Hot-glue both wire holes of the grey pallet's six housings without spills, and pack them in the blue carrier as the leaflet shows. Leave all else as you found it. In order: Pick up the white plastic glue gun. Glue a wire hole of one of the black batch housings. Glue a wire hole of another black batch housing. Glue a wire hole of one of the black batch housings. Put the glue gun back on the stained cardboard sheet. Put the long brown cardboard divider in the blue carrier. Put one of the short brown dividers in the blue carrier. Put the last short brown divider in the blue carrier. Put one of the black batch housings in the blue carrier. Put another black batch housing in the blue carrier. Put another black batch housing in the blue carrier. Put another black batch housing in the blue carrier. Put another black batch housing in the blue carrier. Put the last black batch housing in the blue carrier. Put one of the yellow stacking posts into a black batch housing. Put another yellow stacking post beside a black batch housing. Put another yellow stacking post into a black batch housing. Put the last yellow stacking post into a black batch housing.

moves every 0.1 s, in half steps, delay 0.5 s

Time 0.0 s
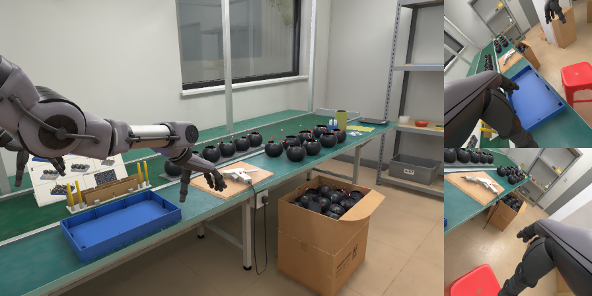C517 R480596449500600500575500566096t515488623i526605624m505606625r484606622l460602603e433521359 L361581455500600500425500434096t515512623i526395624m505394625r484394622l460398603e278519391

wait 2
R504500500502502500500
R508502500506504498500
R514502501510508497500
R518502499514510497500
R524500499518512495500
R530500498522514495500
R532498500528516494500
R534498498532516494500
R536494494536516494500
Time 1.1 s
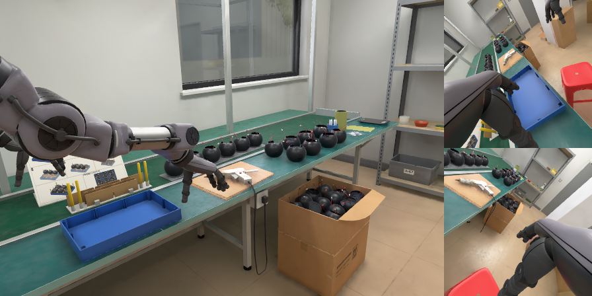C517 R483596449502600505578495563096t515488623i526605624m505606625r484606622l460602603e433522359 L361581455500600500425500434096t515512623i526395624m505394625r484394622l460398603e278519391

R537488492540516494500
R535484490546514497500
R531482486548510497500
R527476482552506499500
R521468479556504501500
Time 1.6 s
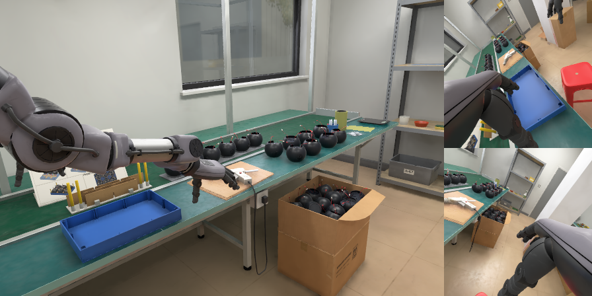C517 R491595450509595529585478548096t515488623i526605624m505606625r484606622l460602603e434525354 L361581455500600500425500434096t515512623i526395624m505394625r484394622l460398603e278519391

R522456475560502506500
R520446475560496510500
R520438473559492512500
R516434471555486515500
R508432466553480517500
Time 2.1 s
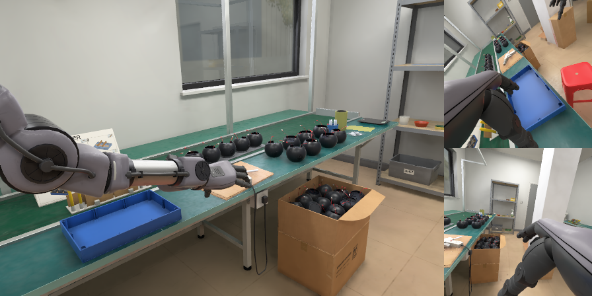C517 R500589448515572567588459525096t515488623i526605624m505606625r484606622l460602603e436529346 L361581455500600500425500434096t515512623i526395624m505394625r484394622l460398603e278519391

R500434464553474521500
R492438459549468525500
R487438457544462527500
R483440457536458528500
R482440461530456528500
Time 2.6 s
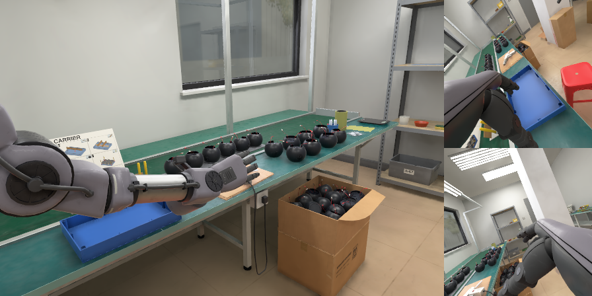C517 R504573442506533594591459509096t515488623i526605624m505606625r484606622l460602603e438533336 L361581455500600500425500434096t515512623i526395624m505394625r484394622l460398603e278519391

R484440463524452530500
R484444463516450531500
R480452461506450530500
R478460461500450532500
R480466461492450532500
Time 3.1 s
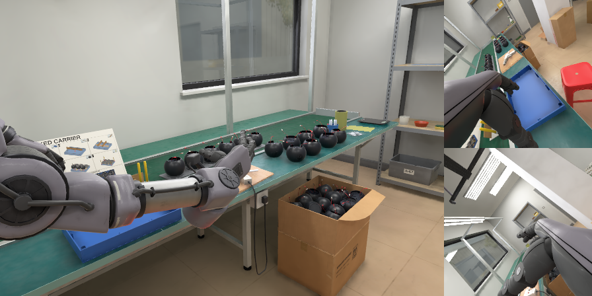C517 R501555432473490596594475524096t515488623i526605624m505606625r484606622l460602603e441534327 L361581455500600500425500434096t515512623i526395624m505394625r484394622l460398603e278519391

R480472463486452533500
R482478463480456533500
R482484461472456532500
R484488463468460532500
R486494465464466530500
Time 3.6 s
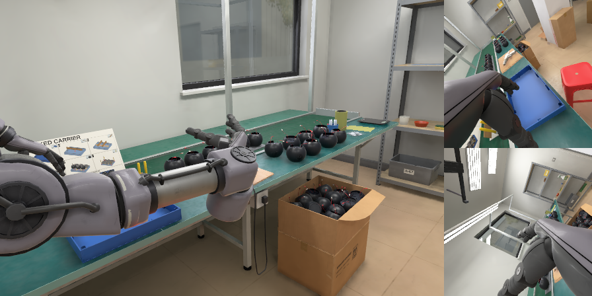C517 R493539419438465570575499567096t515488623i526605624m505606625r484606622l460602603e446534319 L361581455500600500425500434096t515512623i526395624m505394625r484394622l460398603e278519391

R488498467460470528500
R490500465456474527500
R494502468456480525500
R494506468456482523500
R496508470457486521500
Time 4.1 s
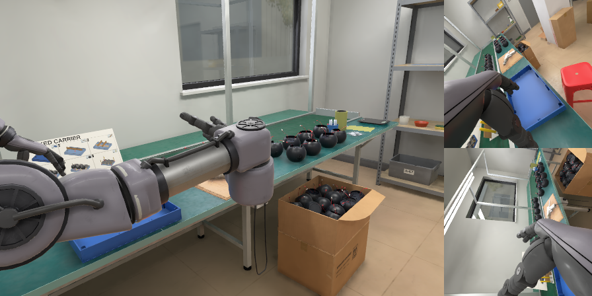C517 R488533408426457552538536585096t515488623i526605624m505606625r484606622l460602603e450533312 L361581455500600500425500434096t515512623i526395624m505394625r484394622l460398603e278519391

R498508472457490517500
R498510472459494515500
R502510474461496514500
R501508476465498512500
R503506478467500510500
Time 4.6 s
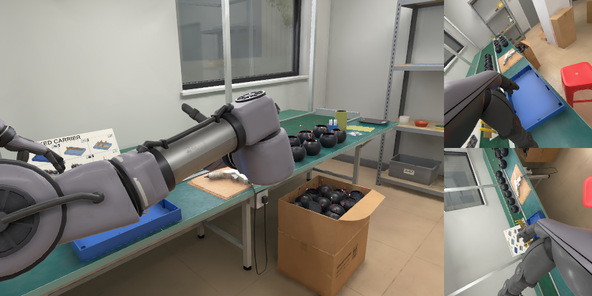C517 R486534399425461553508574566096t515488623i526605624m505606625r484606622l460602603e453531306 L361581455500600500425500434096t515512623i526395624m505394625r484394622l460398603e278519391

R501508478471502508500
R501506482476502507500
R503506486480502507500
R503504490486500505500
R502502492490500503500
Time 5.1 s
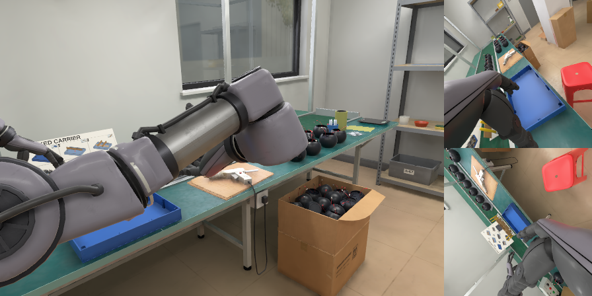C517 R486537392428472563494594534096t515488623i526605624m505606625r484606622l460602603e455530302 L361581455500600500425500434096t515512623i526395624m505394625r484394622l460398603e278519391

R500502494494500502500
hold
hold
hold
Rt500502501i500498501m500497500r500497500l500498501 L534494526500480500500t500498501i500502501m500503500r500503500l500502501
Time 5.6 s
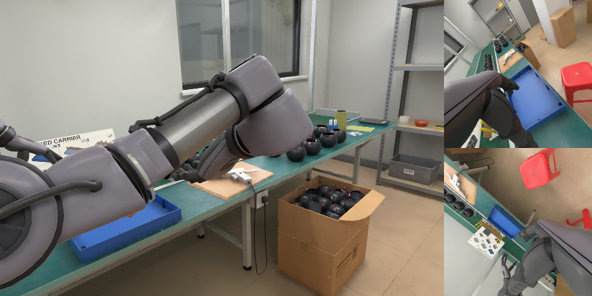C517 R486539388430481569488598515096t515488623i526605624m505606625r484606622l460602603e456529300 L361581455500600500425500434096t515512623i526395624m505394625r484394622l460398603e278519391

Rt500506501i499494501m500494500r501494500l501496502 L569488552500460500500t500494501i499506501m500506500r501506500l501504502
Rt500509501i499491501l501494503 L588484562500454500500t500491501i499509501m500509500r501509500l501506503
Ri500495500m500495500r500495500l501495503 L581484559500454500500t500490501i499509500m500510500r501510500l501506503
Ri500497500m500495500r500495500l500499500 L582484561502452500500t500490500i499509500m500510500r501510500l501506503
Rt500504501m500498500l500498501 L582486561502454502500t500490500i499510500m500511500r501510500l502507503
Rt500501500m500499500r500499500 L584484561500454502500t500497500i500501500m500501500r500505500l501506502
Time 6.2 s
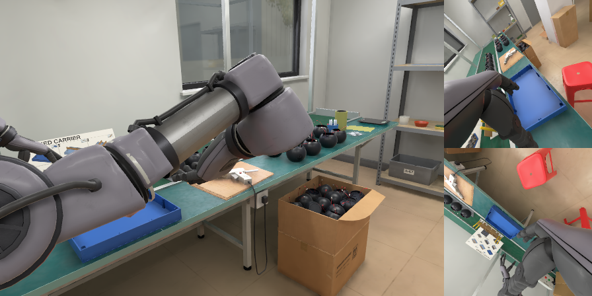C517 R486540388430482569488598514096t515488623i526605625m505606625r484605622l460601604e456529300 L363581457500600500429500429096t515512623i526395625m505395625r484395622l460399604e283523390

Rm500499500r500499500 L582482561500452500500t500493500i500504500m500502500r500504500l501506501
Rt500499500 L583484559502452500500t500498500i500502500m500503500l500501500
Rt500499500m500499500 L584484561502452502500i500500499m500501500l500501500
L584484561502454502500t500494500i500502500m500503500
L575484557502458500500t500501500i500501500m500501500
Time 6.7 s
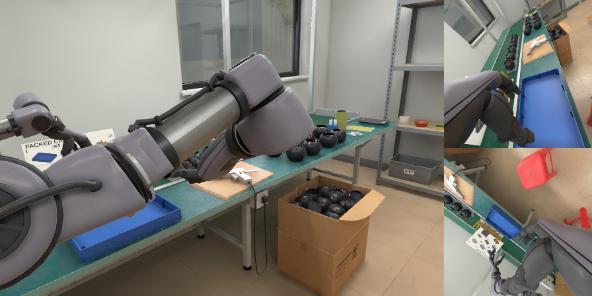C517 R486540387430482569488598514084t515498625i525596626m505597625r485597622l462594607e456529300 L386577474500600500466500406070t515496625i524411626m505410625r485410622l463408608e324541390

L548490535502472500500t500496500i500503500m500502500
L515496511t500503500i500501500
R498500498498500500500
R500500500 Li500499500
hold
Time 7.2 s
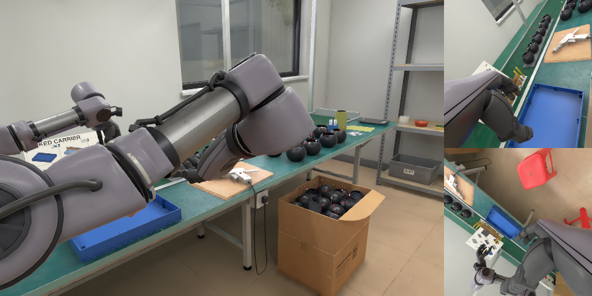C517 R486540388430482570488598514083t515498625i525596626m505596625r485596622l462594607e456529300 L406573489500600499506499400064t515492625i524413625m505413625r486414622l464413609e359538404

hold
B504501500
B511502500
B519503500
B526504500
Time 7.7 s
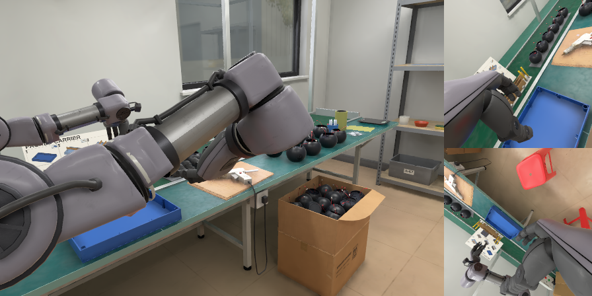C517 R486539388430482570488598513083t515498625i525596626m505596625r485596622l462594607e456529300 L414572495500600500522500403062t515492625i524415625m505415625r486414622l464414609e367535409

B533506500
B540507500
L502498502 B546508500
B552509500
B558509500
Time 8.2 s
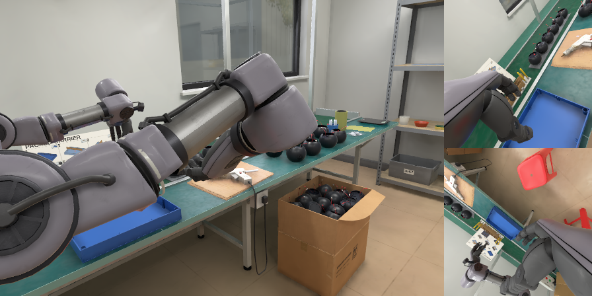C517 R488540390430482570488598513083t515498625i525596626m505596625r485596622l462594607e459529303 L416572497500600500522500402062t515492625i524415625m505415625r486414622l464414609e369535412

B561510500
B564511500
B567512500
B570512500
B569511500
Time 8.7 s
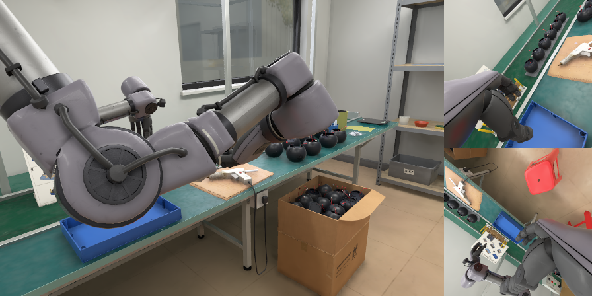C517 R504540409431482570488598513083t515498625i525596626m505596625r485596622l462594607e474529321 L431572516500600500522500402062t515492625i524415625m505415625r486414622l464414609e384535431

B570511500
B569512500
B566512500
B565511500
B561510500
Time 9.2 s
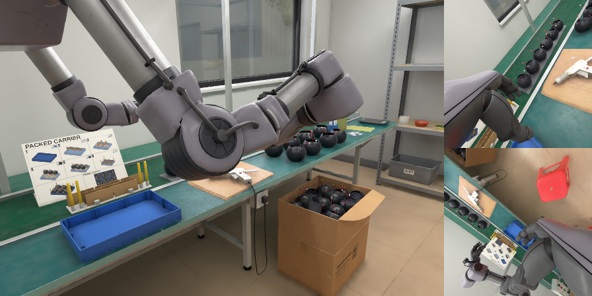C517 R526539437430482570488598513083t515498625i525596626m505596625r485596622l462594607e496529349 L454571545500600500522500402062t515492625i524414625m505415625r486414622l464414609e407535459

B556509500
B550508500
B545508500
B539507500
B532505500
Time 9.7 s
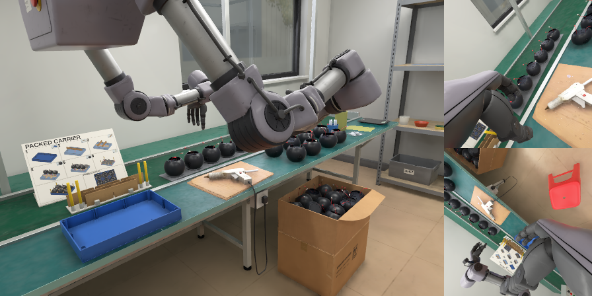C517 R550540467430482570488598513083t515498625i525596626m505596625r485596622l462594607e520529379 L478571574500600500522500402062t515492625i524414625m505415625r486414622l464414609e430535488

B525504500
B518503500
B511502500
hold
hold
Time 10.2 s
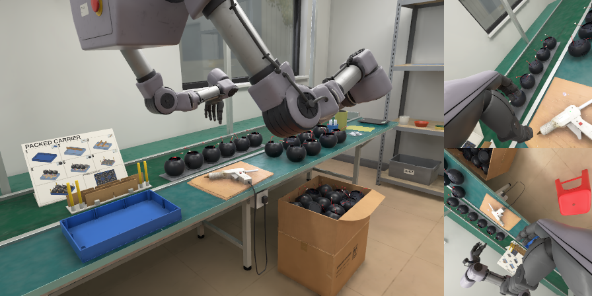C517 R567539488430482570488598513083t515498625i525596626m505596625r485596622l462594607e537529400 L495571596500600500522500402062t515492625i524414625m505415625r486414622l464414609e448535509

hold
hold
hold
hold
R500502500 L500502500
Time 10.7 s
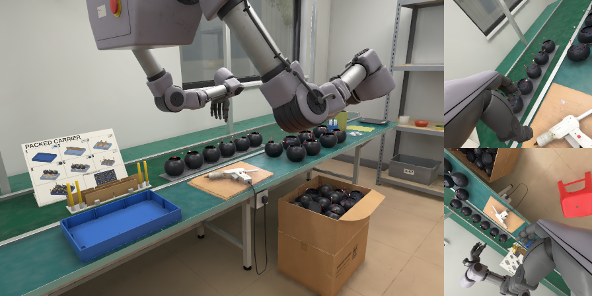C517 R573539495430482570488598513083t515498625i525596626m505596625r485596622l462594607e543529407 L500571602500600500522500402062t515492625i524414625m505415625r486414622l464414609e453535516

R500508500e500508500 L500508500e500508500
R500518500e500520500 L500518500e500520500
R500528500e500530500 L500530500e500530500
R500538500e500538500 L500538500e500538500
R500548500e498544502 L500546500e498542500
R500552500e498544502 L498552500e498544500
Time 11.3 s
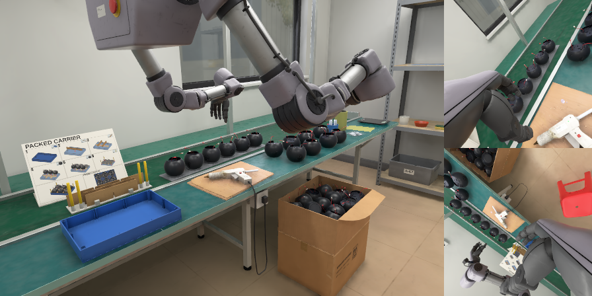C517 R573540495430482570488598513083t515498625i525596626m505596625r485596622l462594607e542529407 L500572602500600500522500402062t515492625i524414625m505415625r486414622l464414609e453535516

R500548500e498542502 L500550500e498542500
R500544500e498542500 L500544500e500540500
R500540500e500540500 L500538500e500540500
R500538500e500540500 L500538500e500540500
R500538500e500540500 L500538500e500540500
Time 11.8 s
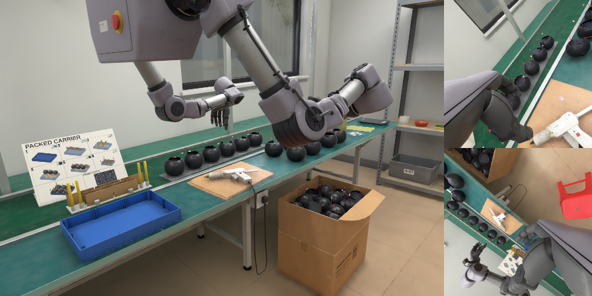C517 R573550495430482570488598513083t515498625i525596626m505596625r485596622l462594607e542538407 L500582602500600500522500402062t515492625i524414625m505415625r486414622l464414609e453543516

R500538500e500540500 L500538500e500540500
R500542500e500540500 L500542500e500540500
R500540500e500540500 L500540500e500540500
R500538500e500540500 L500538500e500540500
R500540500e500542500 L502540500e500542500
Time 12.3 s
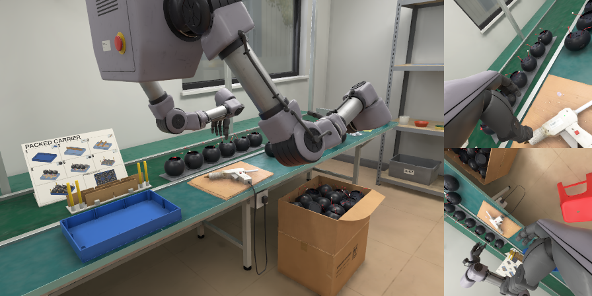C517 R573562495430482570488598513083t515498625i525596626m505596625r485596622l462594607e542549407 L500594602500600500522500402062t515492625i524414625m505415625r486414622l464414609e453555516

R500538500e500540500 L500540500e500540500
R500538500e500540500 L500538500e500540500
R500538500e500540500 L500538500e500540500
R500540500e500540500 L500540500e500540500
R500540500e500540500 L500542500e500540500
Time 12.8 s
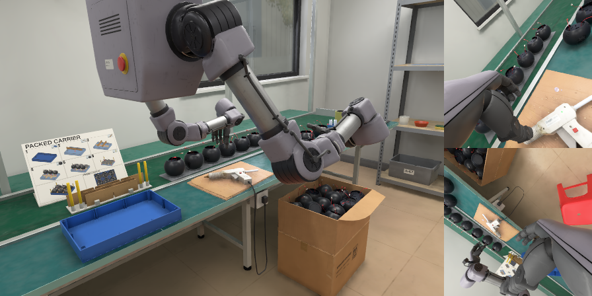C517 R573573495430482570488598513083t515498625i525596626m505596625r485596622l462594607e542560407 L500605602500600500522500402062t515492625i524414625m505415625r486414622l464414609e453566516

R500538500e500540500 L500538500e500540500
R500532500e502540498 L500532500e502540500
R500522500e504532496 L500522500e502534500
R500510500
hold
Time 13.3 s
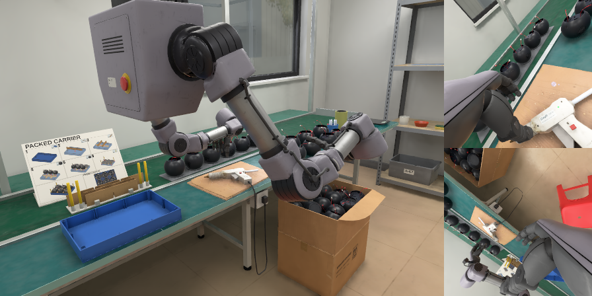C517 R573583495430482570488598513083t515498625i525596626m505596625r485596622l462594607e542571407 L500615602500600500522500402062t515492625i524414625m505415625r486414622l464414609e453577516

hold
hold
hold
R500502500 L500534500
L500566500
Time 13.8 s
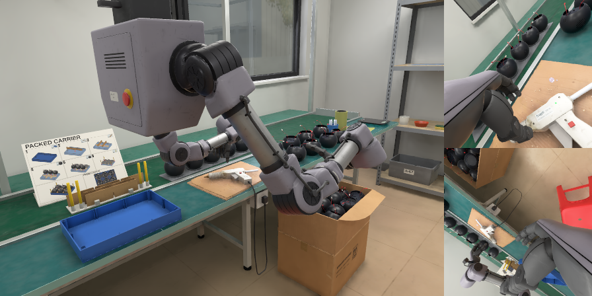C517 R573590495430482570488598513083t515498625i525596626m505596625r485596622l462594607e542580407 L500622602500600500522500402062t515492625i524414625m505415625r486414622l464414609e453586516

L498578498
L500574500
L502560500
L502546500t500499500i500502500m500502500r500502500l500502500
L500530500t500496500i500505500m500505500r500505500l501505500
L500520500m500505500l501505500
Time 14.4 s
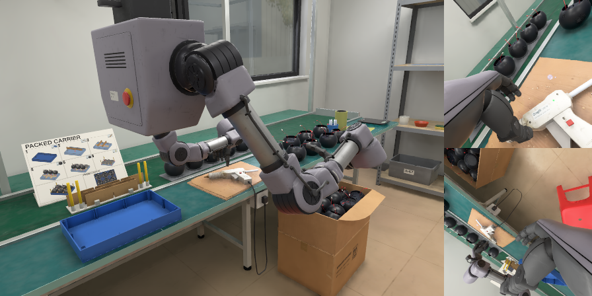C517 R573590495430482570488598513083t515498625i525596626m505596625r485596622l462594607e542580407 L500627602500600500522500402062t515492625i524414625m505415625r486414622l464414609e452586516

L500510500t500496500i500505500m500505500r500505500l501505500
Lt500496500i500505500m500505500r500505500l501505500
Lt500496500i500505500m500505500r500505500l501505500
Lt500496500i500505500m500505500r500505500l501505500
Lt500501500i500505500m500505500r500505500l501505500
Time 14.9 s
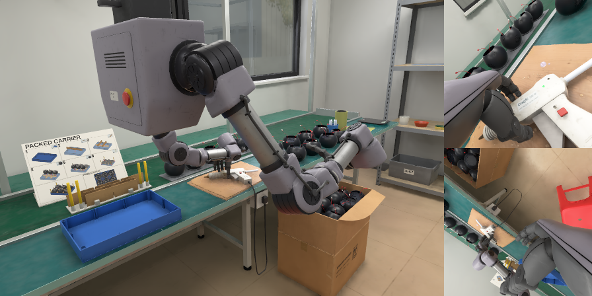C517 R573590495430482570488598513083t515498625i525596626m505596625r485596622l462594607e542580407 L500644602500600500522500402059t515491625i524417625m505417625r486416622l464417609e452586517

Li500505500m500505500r500505500l501505500
Li500505500m500501500r500505500l501505500
Lt500491499i500503499m500502499r500505500l501504500
Lt501474495i499510498m500506498
Lt503460489i499518495m500510497
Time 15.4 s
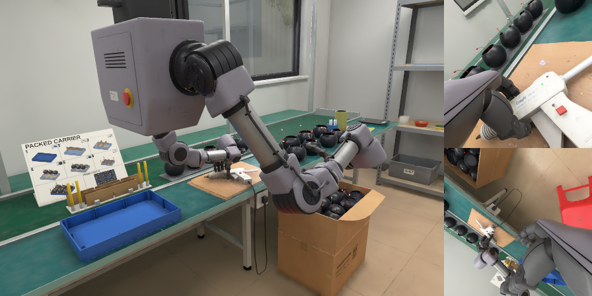C517 R573590495430482570488598513083t515498625i525596626m505596625r485596622l462594607e542580407 L500645602500600500522500402047t515486625i523424625m505424625r487424622l466424609e452586517

Lt504458486i498521494m500512496r501507498
L500500500t504465489i498520494m500513496r500507498l500501500
Lt504466490l501503500
L500496500t505460486i498523493m500515496
L500484500t506458485i498524493
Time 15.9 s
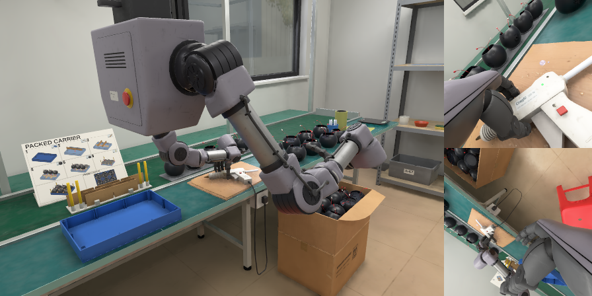C517 R573590495430482570488598513083t515498625i525596626m505596625r485596622l462594607e542580407 L500645602500600500522500402042t515485624i523428625m505428625r487431622l467432609e452586517

L502460502l500503500
L502426502m500514495l500502500
L508410495496504494500t504457484i498524492l500501500
L521420479493512486500l499499500
L534438464489518477500
L545452453486524469500
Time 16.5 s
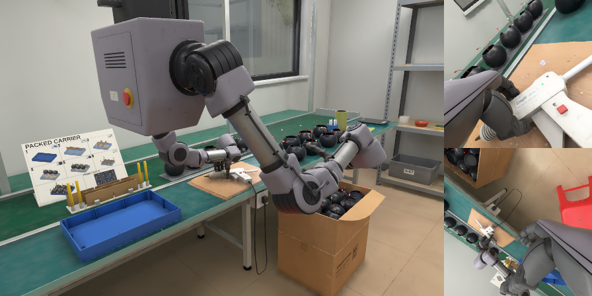C517 R573590495430482570488598513083t515498625i525596626m505596625r485596622l462594607e542580407 L500645602500600500522500402039t514483624i523429625m505429625r487432622l468434610e452586517

L549462449484528465500m500513496l500502500
L549464449484528465500
L551464449484528463500
L553464449484526463500l500500499
L551466447482526463500
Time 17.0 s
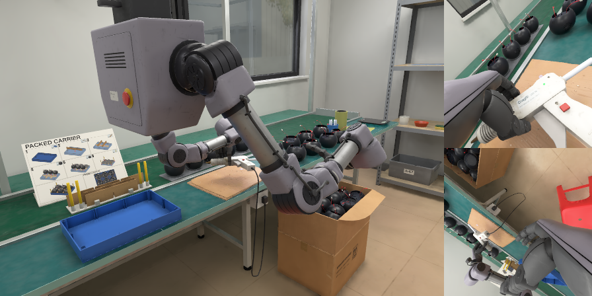C517 R573590495430482570488598513083t515498625i525596626m505596625r485596622l462594607e542580407 L504626599507600497516496401038t516483625i523429626m505429625r488434621l468435610e452587513

L553466447482528463500
L553466449484528463500
L553466449482528463500
L553468447482528463500
L555468449482528463500
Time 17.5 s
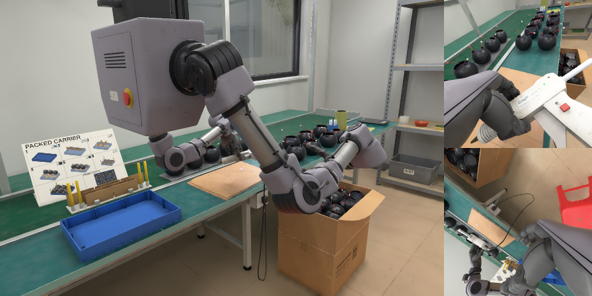C517 R573590495430482570488598513083t515498625i525596626m505596625r485596622l462594607e542580407 L520615582537590477484481403038t516483625i523429626m505429625r488434621l468435609e449588507

R503490508 L555468447482528463500
R506468526 L557466447482528463500
R510452541 L557468449482526465500
R509446545 L557466449482526463500
R499454542 L557466447482528463500
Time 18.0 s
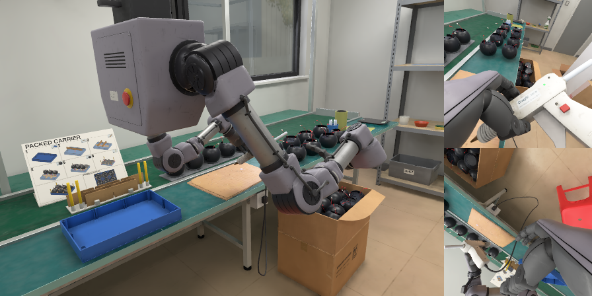C517 R572590495430482570488598513083t515498625i525596626m505596625r485596622l462594607e542580407 L535605567554570453453479414038t515483624i523429626m505429625r488434621l468434609e448589506

R480474539 L557468447482528465500
R465486542 L559468448482528465500
R461490542 L557470449482526465500
R461490540 L547474459486520473500
R462490538 L523486479493510488500
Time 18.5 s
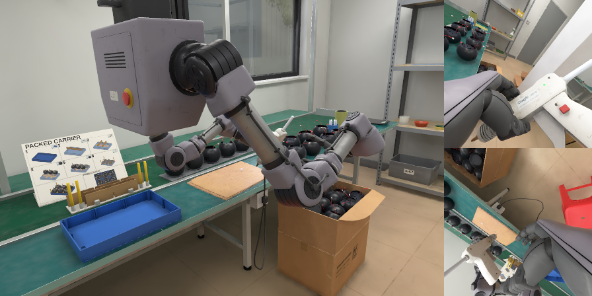C517 R574581502430482570488598513083t515498625i525596626m505596625r485596622l462594607e545578415 L551595551558542430427488433038t515483624i523429626m505429625r487433621l468434609e450588508

R468492530
R483496515 L500500502498500500500
hold
R502500500
L502500500498500502500
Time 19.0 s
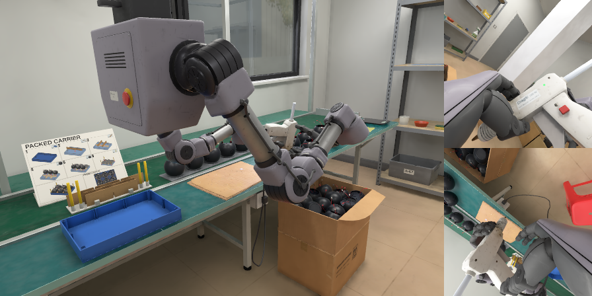C517 R566576513430482570488598513083t515498625i525596626m505596625r485596622l462594607e539581425 L565586536547514413412507454038t514483624i523429626m505429625r487433621l468434609e460583513

hold
hold
L500498500
Lt507458485r500504499l500501500 B501500505
B502501513
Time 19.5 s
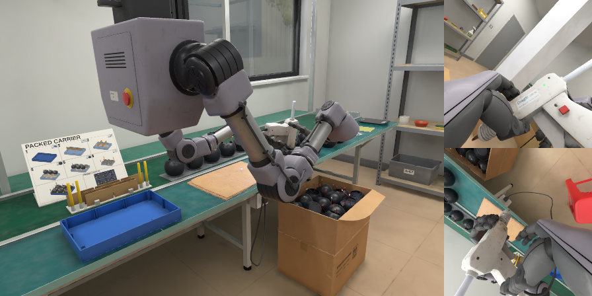C517 R562575517430482570488598513083t515498625i525596626m505596625r485596622l462594607e536582430 L566586536546512412411508455038t514483624i523429625m505429625r487433621l468434609e460583514

B504501522
B507502531
B509503540
B510503549
B511504556
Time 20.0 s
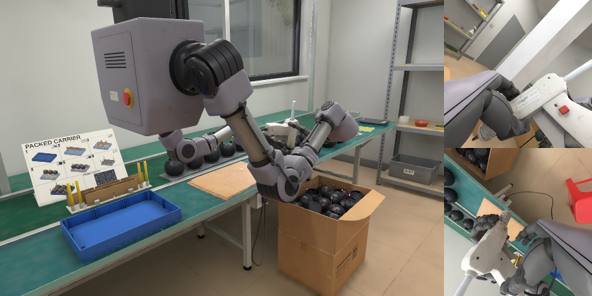C517 R561575518430482569488598513083t515498625i525596626m505596625r485596622l462594607e536582430 L565586536546512412411507454038t514483624i523429625m505429625r487433621l468434609e460583514

B513504561
B514505566
B515505572
B516506576
B516506578
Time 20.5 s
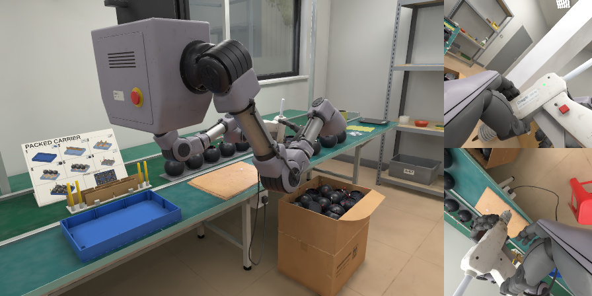C517 R555575532423482561487598512083t515498625i525596626m505596625r485596622l462594607e540582445 L557586551556512418417507445038t515483624i523429626m505429625r487433621l468434609e453583518

B516506580
B517506581
R500500500 B517506579
Lt507457484 B516505579
B515505577
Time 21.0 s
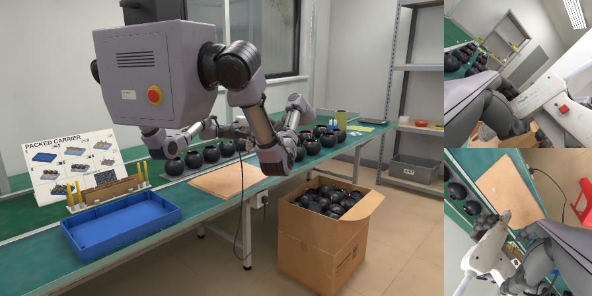C517 R534575563410482540484598508083t515498625i525596626m505596625r485596622l462594607e541582475 L532586581574512434433507426038t515483624i523429626m505429625r487433621l468434609e439583523

B515505571
B514505567
B513504561
B511504554
B510503547
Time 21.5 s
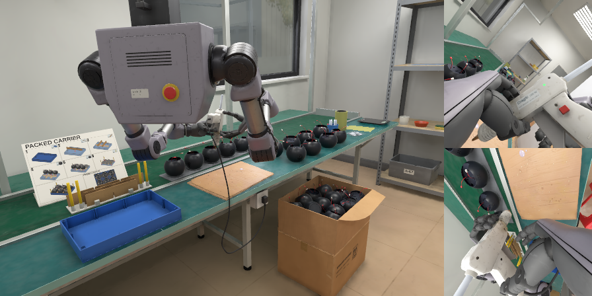C517 R501575591402482511483598503083t515498625i525596626m505596625r485596622l462594607e534582509 L492586608591512460459507409038t515483624i523429625m505429625r487433621l468434609e422583524

B508503540
B506502530
B505501521
B503501512
hold
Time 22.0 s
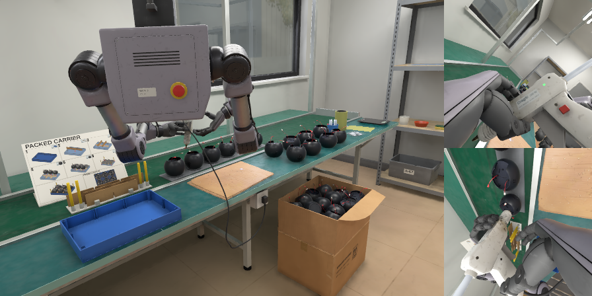C517 R466575606403482486482598498083t515498625i525596626m505596625r485596622l462594607e520582534 L454586620598512484483507402038t515483624i523429626m505429625r487433621l468434609e408583522

hold
hold
hold
hold
hold
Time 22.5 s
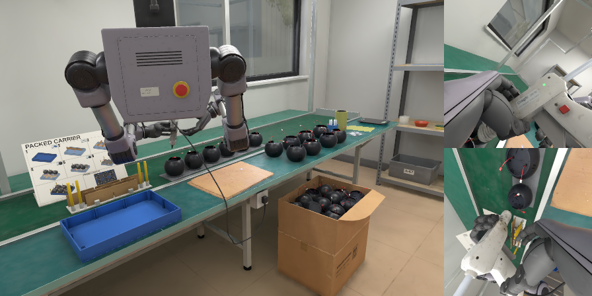C517 R449575609405482474483598496083t515498625i525596626m505596625r485596622l462594607e513582544 L435586622599512497496507400038t515483624i523429626m505429625r487433621l468434609e402583519

hold
hold
R473520490500502504500t500501500i500499500m500498500r500498500l500499501 L492522496
R445538479500502506500i500499500m500499500 L487546489498500498500
R432546472500502506500t500506501i500497500m500498500 L481556485
